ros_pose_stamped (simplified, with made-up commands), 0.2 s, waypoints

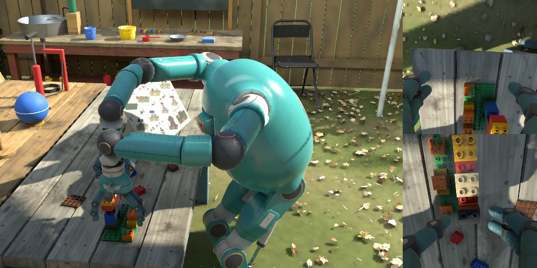R 507 175 142, 3 0 -100, 95 -33 3, 54, tips 0 -36 146, 12 35 147, -12 34 146. L 514 392 140, -1 0 -100, 94 -34 -1, 112, tips 0 65 146, 12 -63 147, -12 -64 147. Base. Camera 542 1441 887, -22 -87 -43, -97 25 0
right_pose: {position: {x: 0.5072, y: 0.1746, z: 0.1423}, orientation: {x: 0.814, y: 0.581, z: 0.011, w: 0.010}}
right_gripper: {position: 0.0537}
right_thumb: {thumb_x: 0.0000, thumb_y: -0.0362, thumb_z: 0.1457}
right_index: {index_x: 0.0115, index_y: 0.0350, index_z: 0.1469}
right_middle: {middle_x: -0.0115, middle_y: 0.0342, middle_z: 0.1461}
left_pose: {position: {x: 0.5136, y: 0.3922, z: 0.1399}, orientation: {x: -0.820, y: -0.573, z: 0.001, w: 0.004}}
left_gripper: {position: 0.1120}
left_thumb: {thumb_x: 0.0000, thumb_y: 0.0653, thumb_z: 0.1461}
left_index: {index_x: 0.0115, index_y: -0.0634, index_z: 0.1469}
left_middle: {middle_x: -0.0115, middle_y: -0.0642, middle_z: 0.1472}
base: {forward: 0.0000, left: 0.0000, turn_left: 0.000}

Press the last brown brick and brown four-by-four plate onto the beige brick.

right_pose: {position: {x: 0.5093, y: 0.1605, z: 0.1743}, orientation: {x: 0.814, y: 0.581, z: 0.011, w: 0.010}}
right_gripper: {position: 0.0536}
right_thumb: {thumb_x: 0.0000, thumb_y: -0.0362, thumb_z: 0.1458}
right_index: {index_x: 0.0115, index_y: 0.0349, index_z: 0.1470}
right_middle: {middle_x: -0.0115, middle_y: 0.0340, middle_z: 0.1460}
left_pose: {position: {x: 0.4978, y: 0.3631, z: 0.1369}, orientation: {x: -0.830, y: -0.558, z: 0.001, w: 0.004}}
left_gripper: {position: 0.0968}
left_thumb: {thumb_x: 0.0000, thumb_y: 0.0583, thumb_z: 0.1451}
left_index: {index_x: 0.0115, index_y: -0.0523, index_z: 0.1459}
left_middle: {middle_x: -0.0115, middle_y: -0.0542, middle_z: 0.1462}
